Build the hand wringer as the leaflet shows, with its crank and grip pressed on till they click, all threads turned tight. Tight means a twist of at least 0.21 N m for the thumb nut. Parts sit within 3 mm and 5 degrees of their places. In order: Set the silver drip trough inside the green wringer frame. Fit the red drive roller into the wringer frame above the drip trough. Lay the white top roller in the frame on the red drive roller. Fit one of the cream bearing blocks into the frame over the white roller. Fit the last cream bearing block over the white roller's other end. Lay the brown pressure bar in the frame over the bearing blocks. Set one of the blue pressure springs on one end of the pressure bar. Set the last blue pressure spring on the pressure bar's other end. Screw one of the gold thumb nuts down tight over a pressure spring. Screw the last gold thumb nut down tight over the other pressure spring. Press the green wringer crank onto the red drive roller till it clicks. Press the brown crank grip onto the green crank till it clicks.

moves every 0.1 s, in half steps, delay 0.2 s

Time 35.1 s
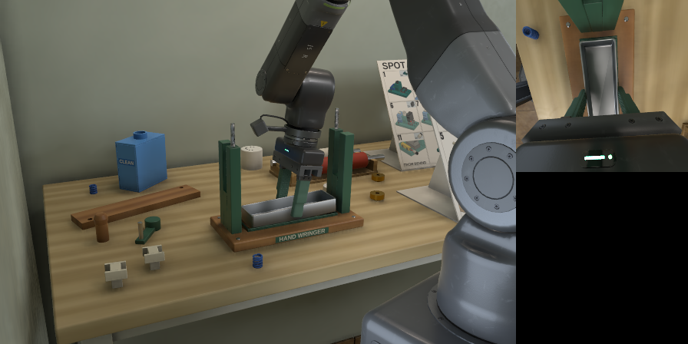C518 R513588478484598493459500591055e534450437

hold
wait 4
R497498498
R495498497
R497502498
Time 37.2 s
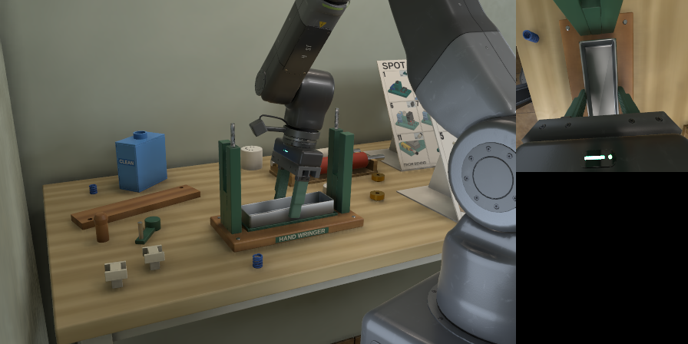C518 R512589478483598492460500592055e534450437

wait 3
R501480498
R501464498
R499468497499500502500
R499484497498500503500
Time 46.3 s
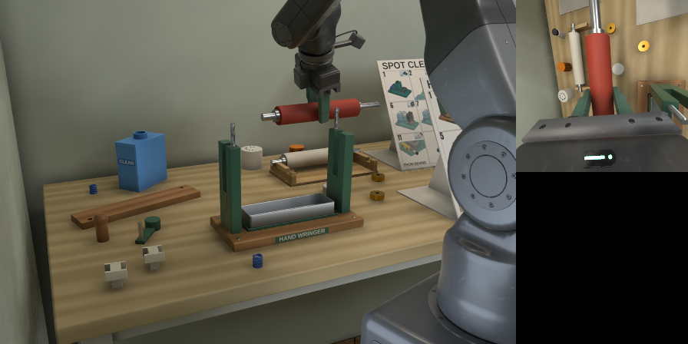C518 R530549519510591541538534414040e546441428

R465428417
R462444409
R460464405
R461502408
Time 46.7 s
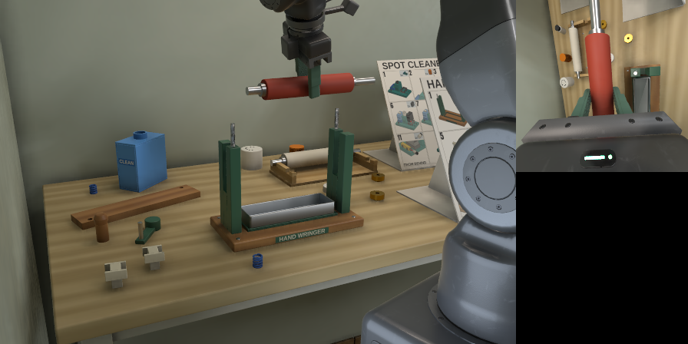C518 R523534502510591541538534414040e551433410

R464536415
R472552433
R480550454
R489536475
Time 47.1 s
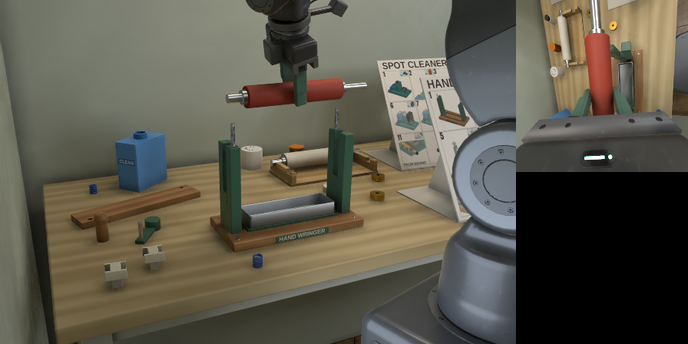C518 R516535485511591541538534414040e553430399

R496522491
hold
R503500499500502500500
hold
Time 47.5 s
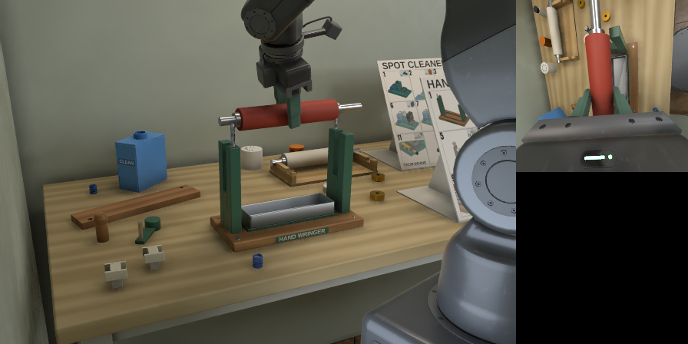C518 R513544479510591540538534414040e549431400

R501496498
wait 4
R501520498
R501542498499498502500
R501538498
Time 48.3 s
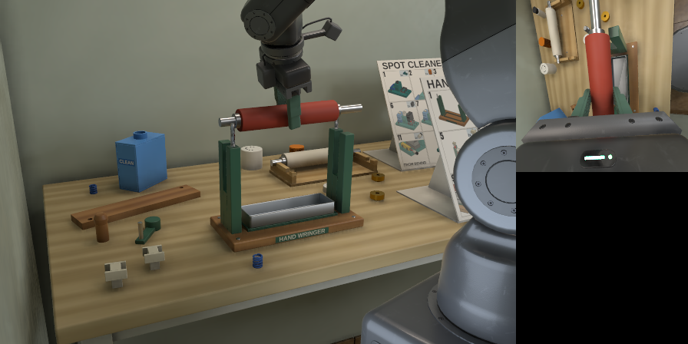C518 R513544479511591540537534414040e549431400

R502522497
R502524497
R501536498
R501548498
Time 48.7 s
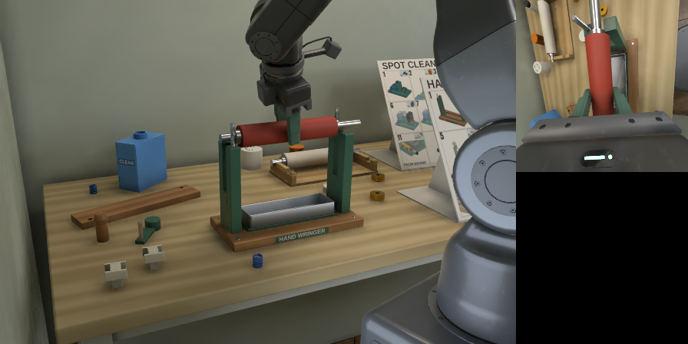C518 R513552479510591540538534414040e545433404

R501554498
R501554498
R501552498
R502544497
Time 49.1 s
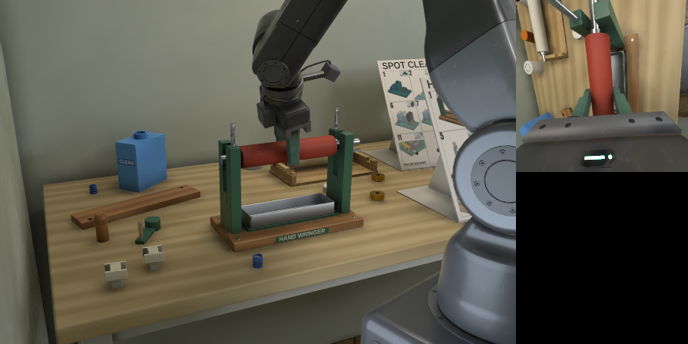C518 R513563479510591540538534414040e539436411

R502532497
R502516497
R502504497
R501498498
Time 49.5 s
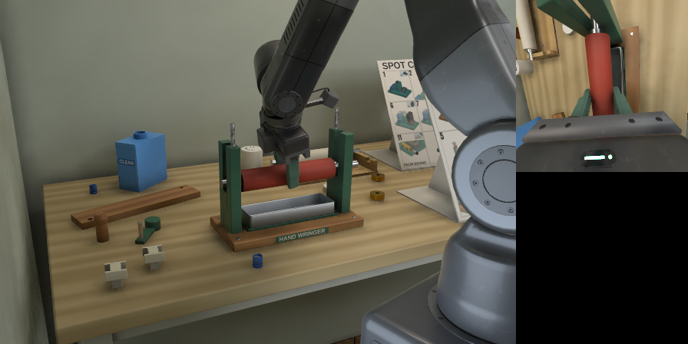C518 R513573479510591540538534414040e533441418

hold
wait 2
R501498498500500500511
hold
hold
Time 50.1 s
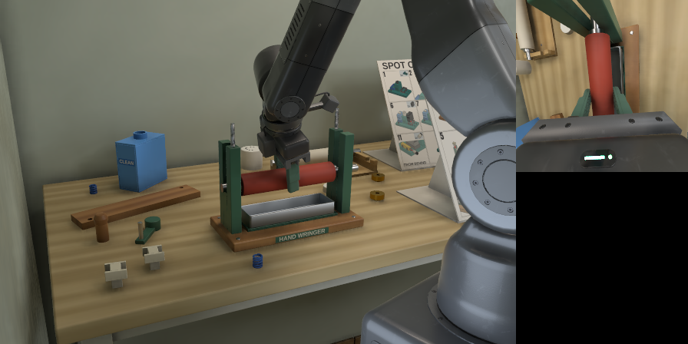C518 R513574479510591540538534414040e532442419

hold
hold
hold
hold
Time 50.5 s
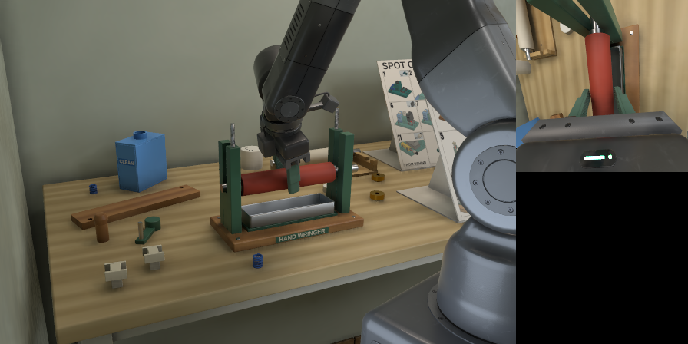C518 R513574479510591540538534414051e532442419

hold
R501472491
R499444486502500501510
R504428505
R512426535503500499500
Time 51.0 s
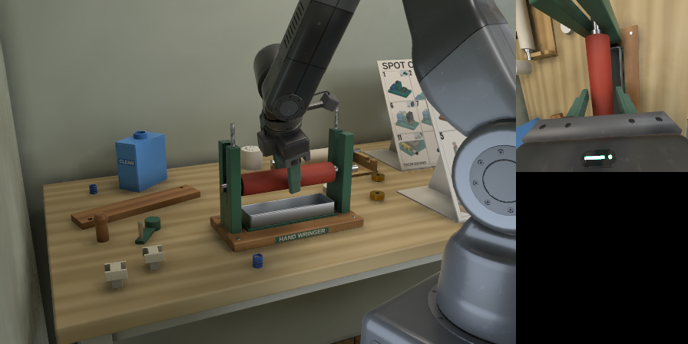C518 R513574479510591540538533414051e533440417

R520434565
R527444582504500500500
R528458595
R531472599503500502500
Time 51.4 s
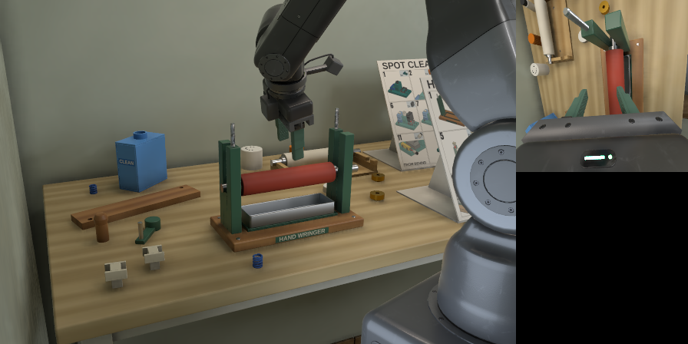C518 R515557485509591541538535414061e542435410

R532484604503500502500
R532490604506502501500
R532496604506502501500
R532502601506500501500
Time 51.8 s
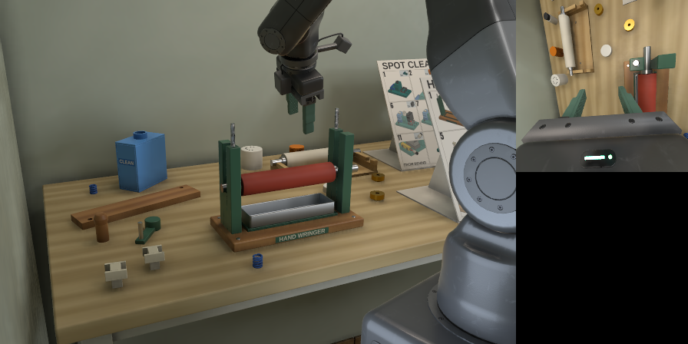C518 R521551506508590543537537415061e544437418

R532510601
R530520600504500500500
R530534596506500501500
R528548588506500501500
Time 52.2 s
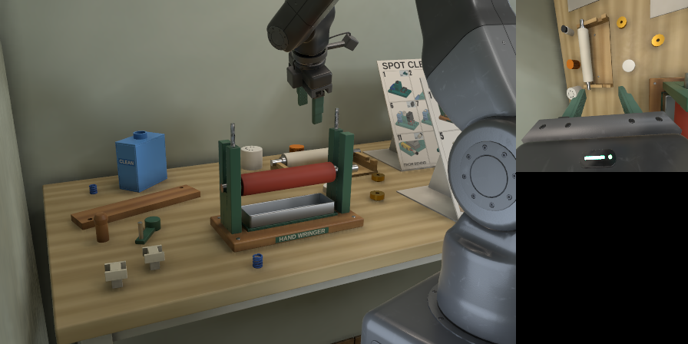C518 R528551529507589546537540416061e544444432

R523562576506500501500
R519572564
R513568549503500502500
R509554537
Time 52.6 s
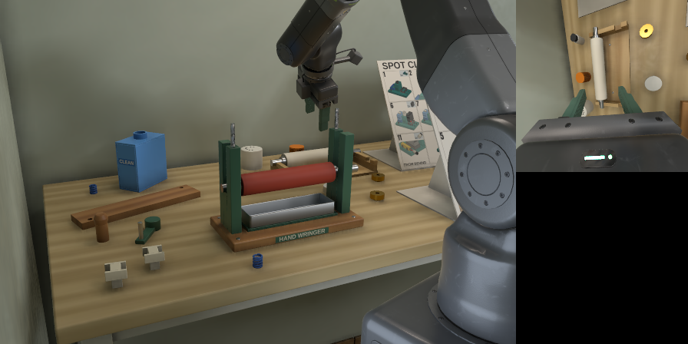C518 R534562549507587549536543418061e544455448

R504534521
R501518510503500499500
R501506503
hold
